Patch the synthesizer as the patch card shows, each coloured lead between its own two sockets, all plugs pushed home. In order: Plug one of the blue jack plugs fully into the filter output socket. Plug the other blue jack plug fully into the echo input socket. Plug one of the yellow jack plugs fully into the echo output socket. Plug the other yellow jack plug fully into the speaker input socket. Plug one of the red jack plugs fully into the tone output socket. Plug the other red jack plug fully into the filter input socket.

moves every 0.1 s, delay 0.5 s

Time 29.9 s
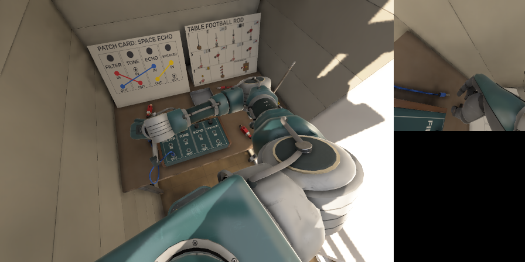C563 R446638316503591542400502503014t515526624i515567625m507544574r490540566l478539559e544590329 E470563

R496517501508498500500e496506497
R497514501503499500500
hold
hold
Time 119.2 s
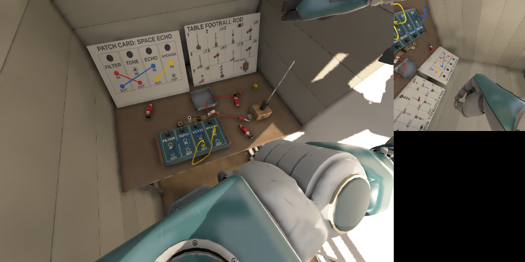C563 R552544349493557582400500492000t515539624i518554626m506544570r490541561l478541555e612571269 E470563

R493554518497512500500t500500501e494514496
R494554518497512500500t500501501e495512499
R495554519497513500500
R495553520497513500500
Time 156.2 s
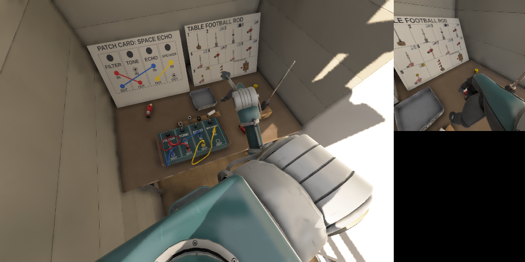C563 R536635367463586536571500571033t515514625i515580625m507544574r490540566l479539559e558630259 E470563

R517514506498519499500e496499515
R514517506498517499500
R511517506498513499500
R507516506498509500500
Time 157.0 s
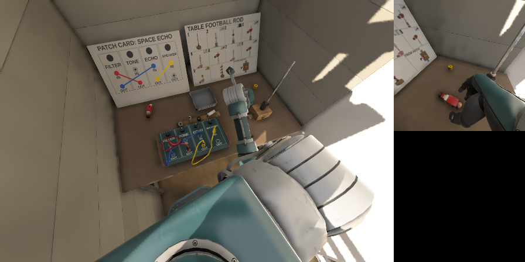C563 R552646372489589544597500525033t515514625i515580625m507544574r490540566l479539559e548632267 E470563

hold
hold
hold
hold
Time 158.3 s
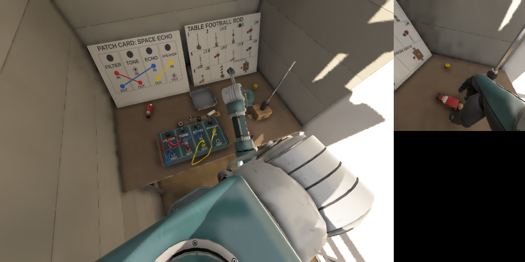C563 R554649373491590543598501520033t515514625i515580625m507544574r490540566l479539559e546632269 E470563

R497511502e501500502
R495507501e505499502
R494504500e507498502
R493501498e507498502
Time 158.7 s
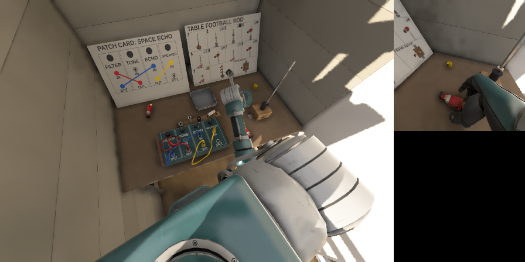C563 R553654376491590543598501520033t515514625i515580625m507544574r490540566l479539559e545632270 E470563

R494498497e507498502
R494496497e504499502
R495494498
R495494498
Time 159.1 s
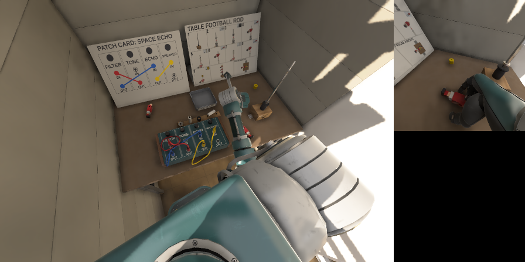C563 R552658377491590543598500520033t515514625i515580625m507544574r490540566l479539559e545632270 E470563

R495494498
R495494498
R495494499
R494494499
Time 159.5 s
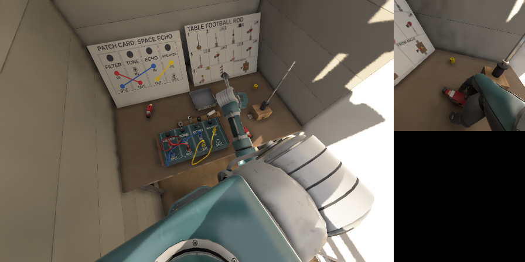C563 R549658377491590543598500520033t515514625i515580625m507544574r490540566l479539559e548631271 E470563

R494495498
R493496497
R493497498
R493498498
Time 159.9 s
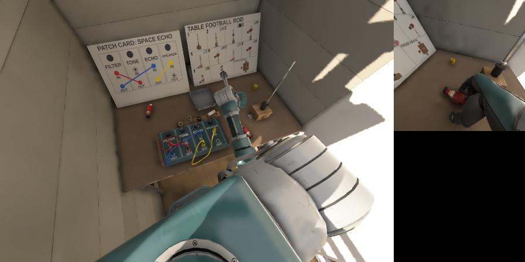C563 R548655376491590543598501520033t515514625i515580625m507544574r490540566l479539559e547631271 E470563

R493499498
R493499497
R493497497
R494496498
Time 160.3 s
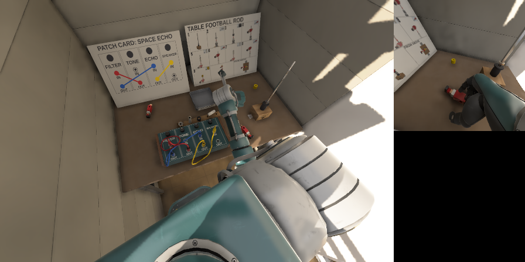C563 R545654376491590543598500520033t515514625i515580625m507544574r490540566l479539559e545631272 E470563

R494494498
R495491497
R496487496
R496484494
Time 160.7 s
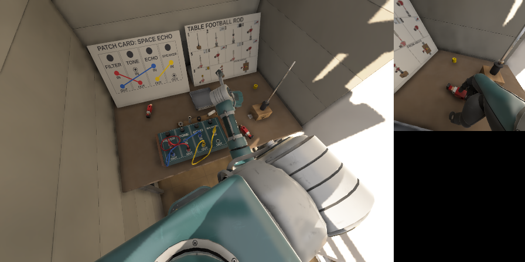C563 R542654375491590543598501520033t515514625i515580625m507544574r490540566l479539559e544632272 E470563

R497484493e502499502
R498489494
hold
hold
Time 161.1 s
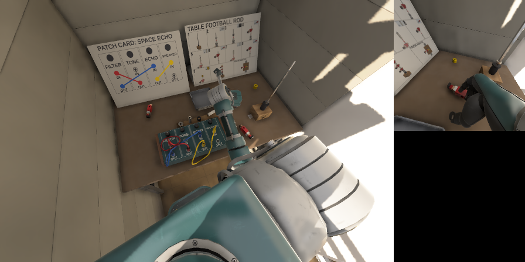C563 R540651375491590543598500520033t515514625i515580625m507544574r490540566l479539559e542632272 E470563

hold
R508502499500501499500
R517506499499501499500
R524513499498502500500
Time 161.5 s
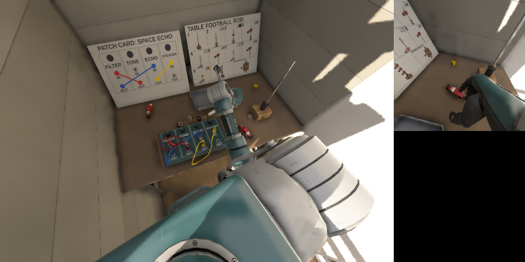C563 R539646373491590543598500520033t515514625i515580625m507544574r490540566l479539559e543632272 E470563

R524518498498502500500
R517522498
R509524497499501499500
R501519496499500499500e504500495
R495510496500498500500
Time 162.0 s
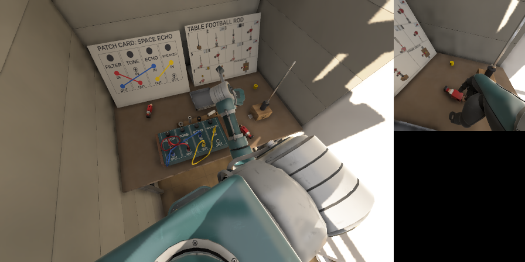C563 R544648373492590542598500519033t515514625i515580625m507544574r490540566l479539559e544632272 E470563

R492503497501495500500
R491501496501493500500
R491500495501492500500
R492499495502492501500
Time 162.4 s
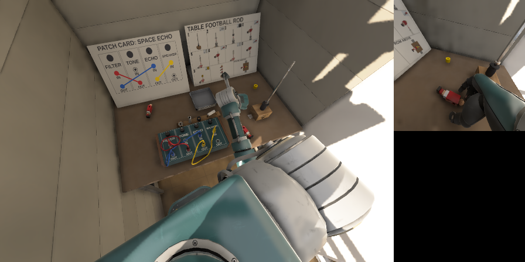C563 R550657372493591540599500517033t515514625i515580625m507544574r490540566l479539559e546632269 E470563

R492499494502492501500
R492499494501492500500
R492498494501492500500
R493498495501493500500t500498500i500502500
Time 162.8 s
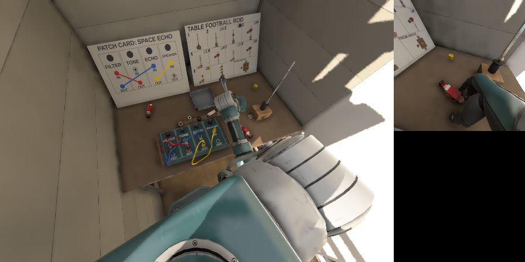C563 R547659371490591540597500524033t515514625i515580625m507544574r490540566l479539559e548632267 E470563

R498493496t500493500i500507500
R501487498501498500500t500487500i500513500
R504484500501496501500t500484500i500516500
R505485501502492501500t500483499i500516499
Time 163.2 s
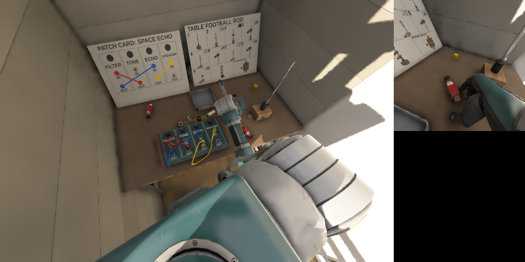C563 R543659369485590540594500535033t515514625i515580625m507544574r490540566l479539559e550631263 E470563

R506487503504487502500t501487498i501512498e527492496
R507488505505484503500
R509490508505482503500i500502499
R510493510505481503500
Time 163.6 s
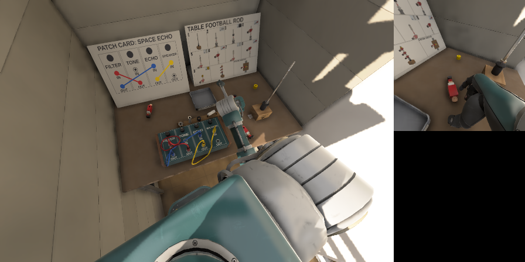C563 R543655368483590541592500540048t514504625i515590626m507544574r490540566l479539559e553631261 E470563

R511497511504480504500
R511500511504480504500
R510501511504482504500
R508503509504484504500e533476507
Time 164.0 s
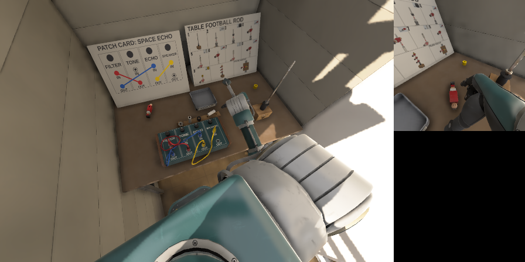C563 R545650370472587541583500556069t515489623i516602625m507544574r490540566l479539559e562628259 E470563

R506503507503488504500
R504503505502491502500
hold
R500500500
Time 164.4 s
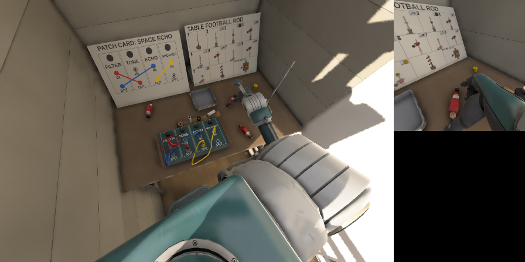C563 R549650375457583536564500577070t515488623i515602625m507544574r490540566l479539559e576621259 E470563

hold
hold
hold
hold
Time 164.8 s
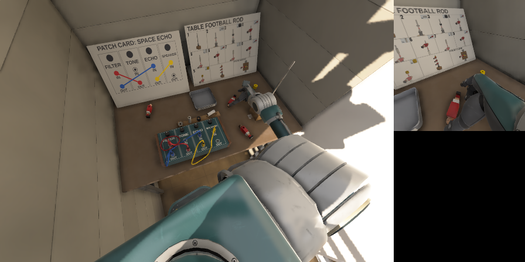C563 R551651378449580531551500586070t515488623i515602625m507544574r490540566l479539559e586613261 E470563

hold
hold
hold
hold
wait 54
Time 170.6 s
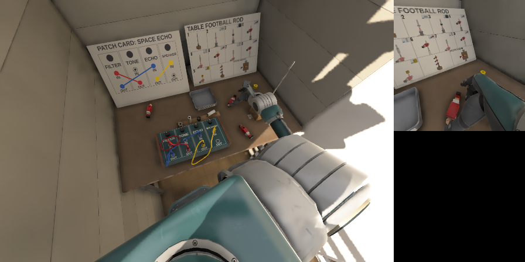C563 R551651378449580531551500586070t515488623i515603624m507544574r490540566l479539559e587613262 E470563

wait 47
R497506500
R494512500500501500500
R493515500501501500500
R494513500501501500500
R496512499501501500500
R497510499
R498508499
R499507500
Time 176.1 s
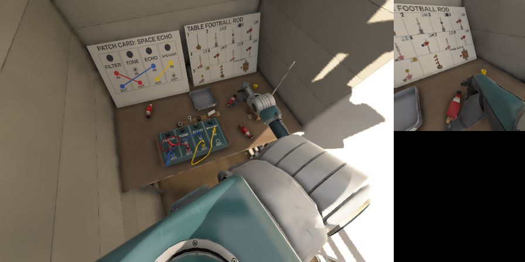C563 R550653378449580531552500586071t515488623i515604624m507544574r490540566l479539559e585614262 E470563

hold
hold
hold
Rt500510501i500495501
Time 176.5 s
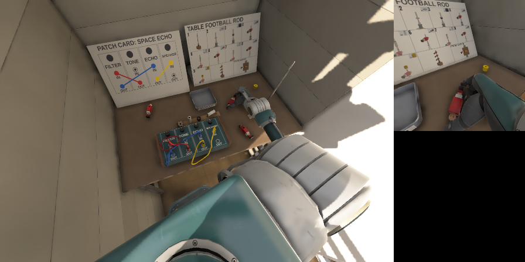C563 R548658378449580533553499585071t515488623i515604624m507544574r490540566l479539559e582617261 E470563

hold
Rt500509501i500495501
Rt499507502
Rt499512503i500492502m500500497r500500497l500500498
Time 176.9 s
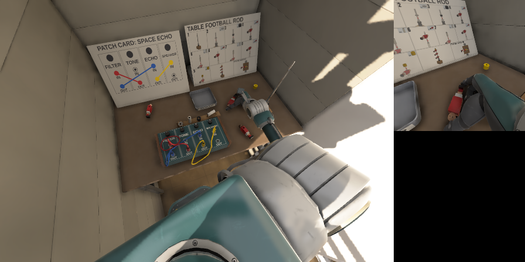C563 R548660378449580533553499585071t515488623i515604624m507544574r490540566l479539559e581618261 E470563

Rt499518503i500489502
R499500499t500518503m500500497r500500497l501500497
Rm500500497r500500497
Rm500500497r500500497l501501498
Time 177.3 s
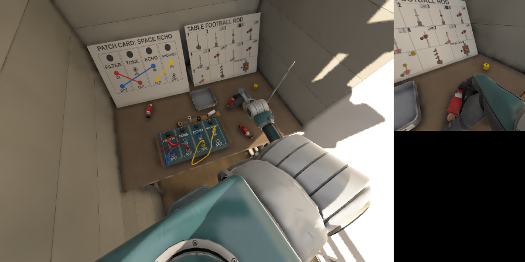C563 R548660378449580533553499585064t516493623i515600625m507544574r490540566l479539559e581618261 E470563

Ri500492502m500500497r500500497l500500498
hold
Rm500500497r500501497l500500498
hold
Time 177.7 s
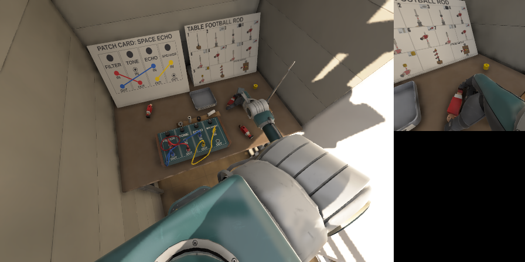C563 R548660378449580533553499585064t516492624i515597626m507544571r490540563l479539556e581617261 E470563

R500498499m500500497r500501498l500501498
R500496499
R499493500m500501498r500501498l500501499
R499489500
R499487500
R500490499r499502499l500501499
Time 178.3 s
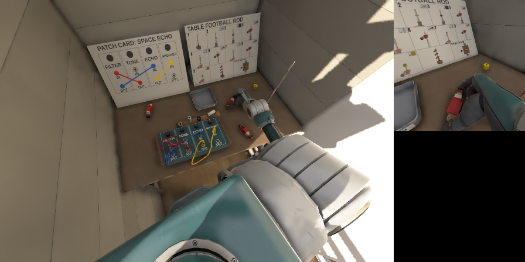C563 R548660378449580533553499585063t516492624i515597626m507544566r490540559l479540553e581618261 E470563

R500494499
hold
R499499499
hold
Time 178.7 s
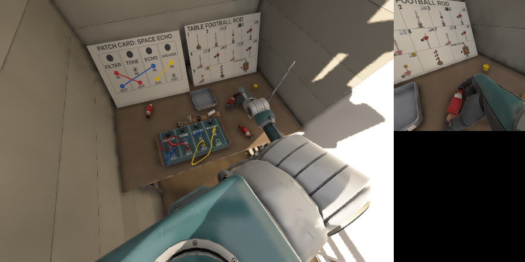C563 R548658378449580533553499585063t515492624i515597626m507545563r490541557l478541552e581617261 E470563

hold
hold
R499499500498500497500
R499497500497500494500
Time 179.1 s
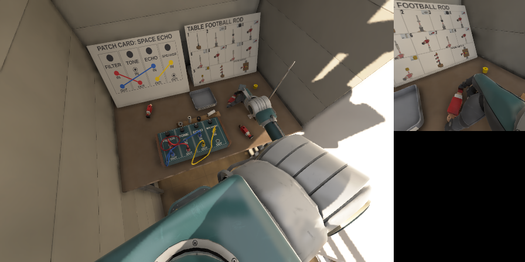C563 R548655378449580533553499585063t515493624i515597626m507545563r490543556l478542551e582617261 E470563

R499495500495499491500
R499495500493498488500
R498495501491497485500e509489524
R498496501491496484500
R499496501491496484500
R499496500491495484500
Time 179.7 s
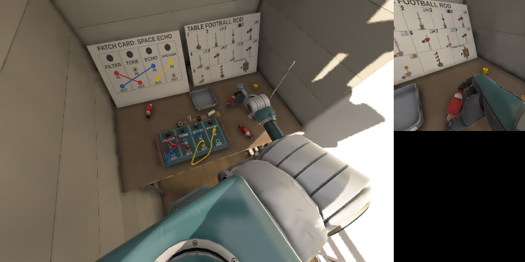C563 R548655378453583530553498585063t515493624i515597626m507545563r490543556l478542551e582617262 E470563

R499496500491495483500
R499497500492494483500
R499498501493493484500
R499498500493493484500
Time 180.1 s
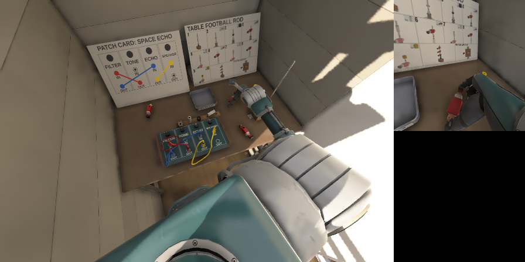C563 R548654378470594518548499588063t515493624i515597626m507545563r490543556l478542551e585613270 E470563

R499498500493493484500
R499498500494492484500t502518502
R500499500495491484500
R500500499496491484500
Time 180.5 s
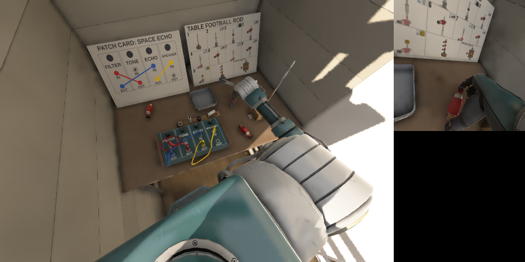C563 R549653378492600505541499591063t515493624i515597626m507545563r490543556l478542551e586609280 E470563

R500500499496491484500
R500500499497490484500t500517502
R500500499497490484500
R500502499498489484500
